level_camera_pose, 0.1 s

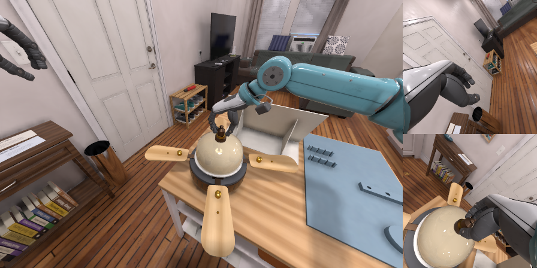R 70 281 364, 0 100 0, -88 0 47, 27, tips 16 26 124, 21 68 126, 4 68 125. L -388 77 333, -1 94 34, 5 34 -94, 26, tips 15 -26 124, 21 -68 125, 5 -68 125. Base. Head 0 39. Camera 544, 0 63 78, 100 0 0
R517570341500600500412500547027t500500500i500500500m500500500 L403519333499594534505534406026t500500500i500500500m500500500 B500500500 E500500

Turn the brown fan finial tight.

R517570341500600499400500504028 Li500499500m500501500
